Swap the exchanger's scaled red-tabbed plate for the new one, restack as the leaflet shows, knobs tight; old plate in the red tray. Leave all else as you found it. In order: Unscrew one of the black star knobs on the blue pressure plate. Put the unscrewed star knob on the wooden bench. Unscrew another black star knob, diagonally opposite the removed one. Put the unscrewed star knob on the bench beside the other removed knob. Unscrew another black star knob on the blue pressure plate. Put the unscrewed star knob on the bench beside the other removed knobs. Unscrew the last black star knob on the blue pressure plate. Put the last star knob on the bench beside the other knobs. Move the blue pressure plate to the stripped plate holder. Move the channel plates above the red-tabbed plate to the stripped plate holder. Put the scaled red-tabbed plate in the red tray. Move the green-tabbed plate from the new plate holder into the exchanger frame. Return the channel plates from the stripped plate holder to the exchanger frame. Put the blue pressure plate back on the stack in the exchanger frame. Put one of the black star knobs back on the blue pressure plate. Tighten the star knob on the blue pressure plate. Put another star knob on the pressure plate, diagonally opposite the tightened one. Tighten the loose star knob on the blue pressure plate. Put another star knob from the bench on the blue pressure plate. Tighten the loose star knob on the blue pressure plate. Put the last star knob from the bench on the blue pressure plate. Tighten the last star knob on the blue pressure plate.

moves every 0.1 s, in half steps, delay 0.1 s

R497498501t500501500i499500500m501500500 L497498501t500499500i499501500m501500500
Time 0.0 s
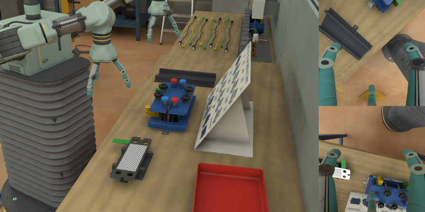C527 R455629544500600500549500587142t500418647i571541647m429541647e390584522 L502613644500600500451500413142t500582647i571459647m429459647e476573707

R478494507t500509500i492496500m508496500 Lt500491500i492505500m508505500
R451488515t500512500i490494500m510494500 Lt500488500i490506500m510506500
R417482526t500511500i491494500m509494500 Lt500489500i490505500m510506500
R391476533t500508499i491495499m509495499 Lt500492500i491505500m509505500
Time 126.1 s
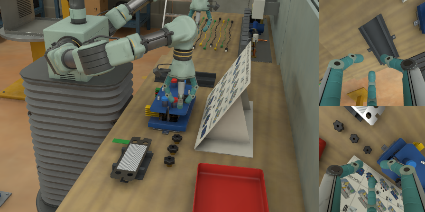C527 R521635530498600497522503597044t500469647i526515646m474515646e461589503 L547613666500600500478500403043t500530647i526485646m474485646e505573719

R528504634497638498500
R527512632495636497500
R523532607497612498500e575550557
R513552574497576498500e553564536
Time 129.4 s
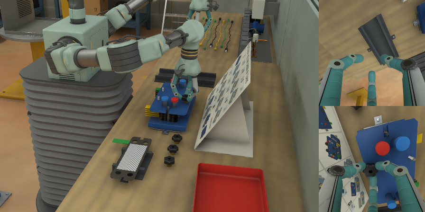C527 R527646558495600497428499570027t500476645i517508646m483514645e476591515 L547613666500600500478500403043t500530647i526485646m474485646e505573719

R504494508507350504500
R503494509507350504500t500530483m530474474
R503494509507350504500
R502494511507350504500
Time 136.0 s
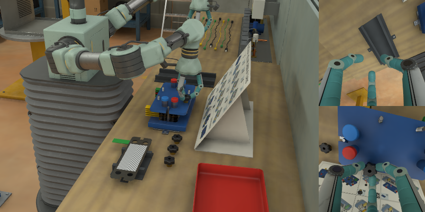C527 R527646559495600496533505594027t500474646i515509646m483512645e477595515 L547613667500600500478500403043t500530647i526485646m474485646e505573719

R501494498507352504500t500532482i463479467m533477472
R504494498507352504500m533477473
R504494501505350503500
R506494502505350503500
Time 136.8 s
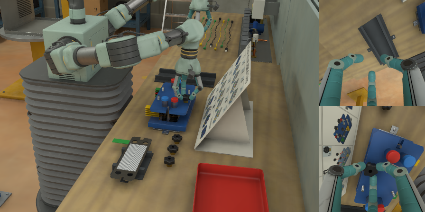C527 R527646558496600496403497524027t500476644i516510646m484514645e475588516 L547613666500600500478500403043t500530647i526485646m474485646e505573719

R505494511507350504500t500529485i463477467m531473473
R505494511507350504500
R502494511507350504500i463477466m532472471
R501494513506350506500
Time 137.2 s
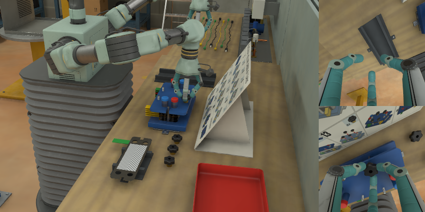C527 R528646557496600496417495444027t500477644i515511646m483515646e474585517 L547613666500600500478500403043t500530647i526485646m474485646e505573719

R498494513506350506500
R498494513506350506500i463475465m533471470
R497494512506350506500
R497494512506352506500
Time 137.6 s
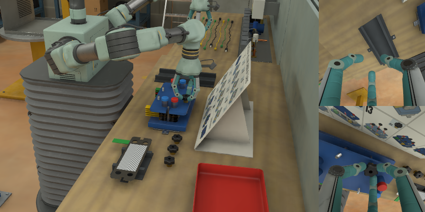C527 R528646558496600496476495403027t500477644i514512646m482514646e474583517 L547613666500600500478500403043t500530647i526485646m474485646e505573719

R495494511506352506500
R495494511506358506500
R493494510504396505500i465475467m535472469
hold
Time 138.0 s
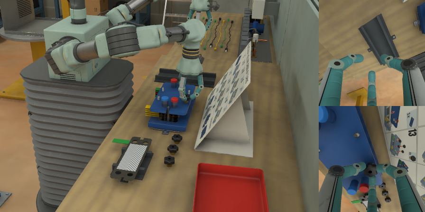C527 R529646558497600496563499423027t500476645i513511646m481513647e474581518 L547613666500600500478500403043t500530647i526485646m474485646e504573720

hold
hold
hold
R491490506t500523489i473480478m530480479
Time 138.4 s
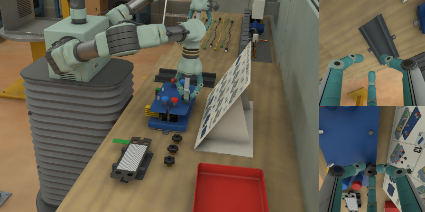C527 R529646558497600496575500434027t500476645i512511646m480512647e474581519 L547613666500600500478500403043t500530647i526485646m474485646e504573720

R491486506500504500500t500508497i490492494m511492495
R491480506500524500500t500499500i501500500m499500500
R491476506498550499500t500498500i501501500m498500500
R492476504497588498500t500496500i501501499m498500499
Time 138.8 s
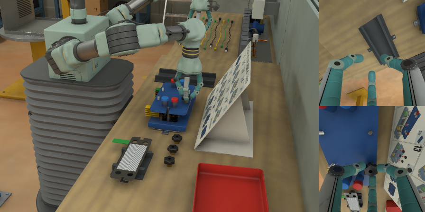C527 R528644559496600496568500427032t500475645i516513647m478515648e473580519 L547613666500600500478500403043t500530647i526485646m474485646e504573720

R495486504496620495500t500495500i501501499m497500499
R498496499494640494500t500498500i503501500
R501500498494648494500t500500501i509503501m496501500
R499498497496648495500t500500501i509502500
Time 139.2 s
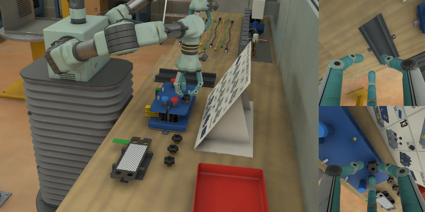C527 R528643559496600496514497401037t500471645i517514646m476515647e473580519 L547613667500600500478500403043t500530647i526485646m474485646e505573720

R497498501496648495500t500499501i507501500m499500500
R496498499494648494500i504500500
R497498501494648494500
R497496501494648494500e509524497
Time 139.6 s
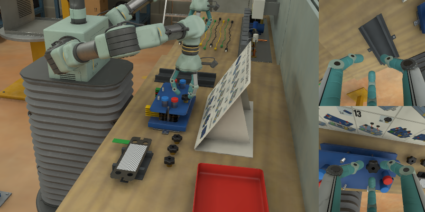C527 R528643559496600496429495430043t500471646i525515646m474515647e474582518 L547613666500600500478500403043t500530647i526485646m474485646e505573719

R497498501494648494500
R497498501494648494500
R497498501494648494500
R497498501494650494500
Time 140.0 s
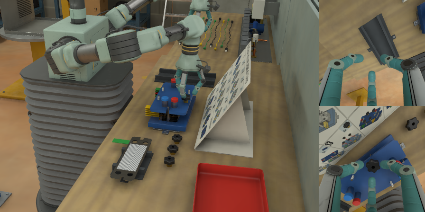C527 R528643559497600496400496496043t500471646i525515646m474515647e475585517 L547613666500600500478500403043t500530647i526485646m474485646e505573719

R497498501496650495500
R498498499496650495500
R498498499496648495500
R498498499493648496500
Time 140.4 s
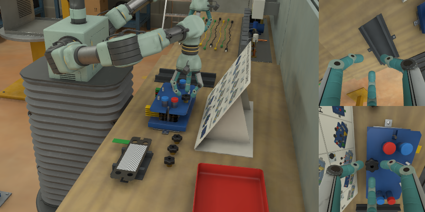C527 R528643559496600497438500579043t500471646i525515646m474515647e476589516 L547613666500600500478500403043t500530647i526485646m474485646e505573719

R497498501493648496500
R497498501493648496500
R497498501494648494500
R498500499494648494500
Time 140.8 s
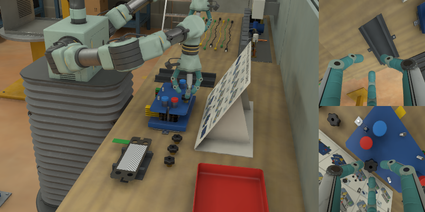C527 R528643559496600496517505598043t500471646i525515646m474515647e477592516 L547613666500600500478500403043t500530647i526485646m474485646e505573719

R497504501494648494500
R496512499494648494500
R497516501494640494500
R498512499496602495500
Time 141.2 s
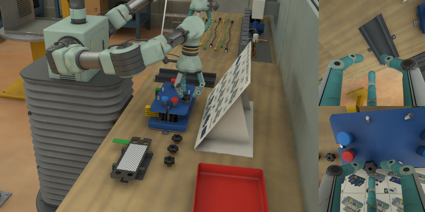C527 R528644559496600496584505554043t500471646i525515646m474515647e478597515 L547613666500600500478500403043t500530647i526485646m474485646e505573719

R498506499499558497500
hold
hold
R497498501500500500500
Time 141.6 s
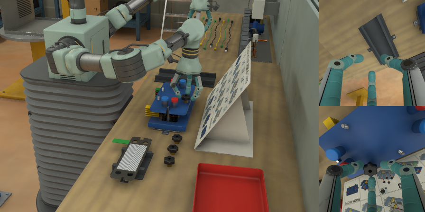C527 R528645559496600497595505531043t500471646i525515646m474515647e478600515 L547613666500600500478500403043t500530647i526485646m474485646e505573719

hold
R497498501
hold
R496496502
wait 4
R498498499t500504500i496497500m505497500
hold
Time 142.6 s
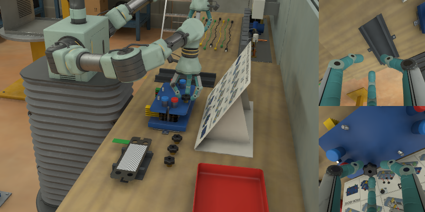C527 R528645559496600496595505531043t500471646i525515646m474515647e478599515 L547613666500600500478500403043t500530647i526485646m474485646e505573719

hold
Rt500499500i496498500m501500500
Ri496498500
R498498499500496500500i496498500
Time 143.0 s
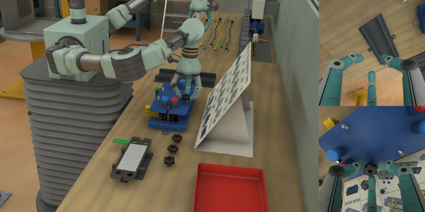C527 R528645559496600496595505531036t500473646i521512646m477513647e478599515 L547613666500600500478500403043t500530647i526485646m474485646e505573719

R498498499502476501500i496498500
R498498499502450501500i496498500
R497498501503412502500i496497500
R497498501505382503500t500505499i494496497m508495497
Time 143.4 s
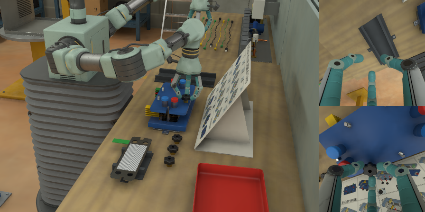C527 R528645559496600497589505546034t500472646i517511647m478513647e478598515 L547613666500600500478500403043t500530647i526485646m474485646e505573719

R496498499506362506500t500515495i484489490m518489491
R497498498506354506500t500518492i480487486m522487488
R499496497507352504500t500521490i478485484m523486486
R501496498507352504500t500524489i474483481m525484484
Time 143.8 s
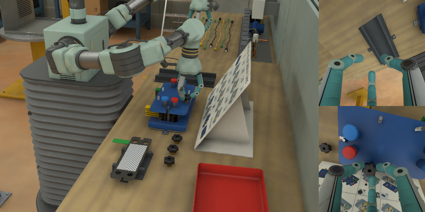C527 R527646559495600497533505594028t500473646i515510646m482512645e477594515 L547613667500600500478500403043t500530647i526485646m474485646e505573719

R501496498505352503500t500526487i471481477m527482481
R503496499505352503500t500529484i468479472m530480477
R504496501505350503500t500532482i465477468m532478473
R506494502507350504500
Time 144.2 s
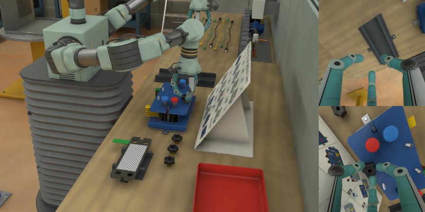C527 R527646559495600496453501588027t500474645i515510646m484512645e476590516 L547613666500600500478500403043t500530647i526485646m474485646e505573719

R506494502507350504500t500531483m531477474
R507494504507350504500t500530483m531476474
R506494506507350504500
R506494509507350504500
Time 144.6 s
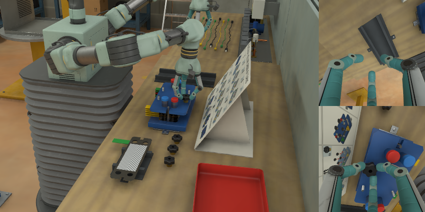C527 R527646558495600496403497524027t500476644i515511646m484514645e475587516 L547613666500600500478500403043t500530647i526485646m474485646e505573719

R506494509507350504500
R505494511507350504500t500528485i465475468m531474473
R502494511507350504500
R501494513507350504500
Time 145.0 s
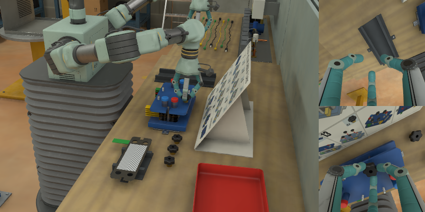C527 R527646557496600496417494444027t500477644i515512646m483514646e474584517 L547613666500600500478500403043t500530647i526485646m474485646e505573719

R501494513507350504500i465474467
R499494512506350506500
R498494513506350506500
R497494512506352506500
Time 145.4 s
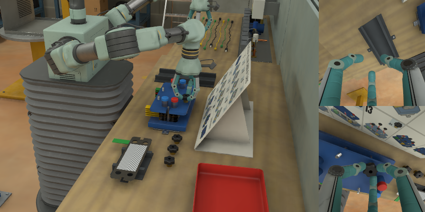C527 R528646557497600496487496401027t500477644i514512646m483514646e474582518 L547613666500600500478500403043t500530647i526485646m474485646e505573719

R497494512506352506500
R495494511506358506500t500528485i467473468m532473471
R493494510504396505500
R493494510502442504500
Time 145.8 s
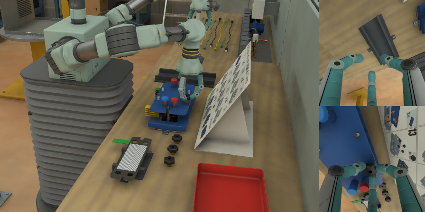C527 R529646558497600496563499422027t500476645i513512645m482513646e473580518 L547613666500600500478500403043t500530647i526485646m474485646e505573720

hold
hold
hold
Rt500530483i469474469m534475471
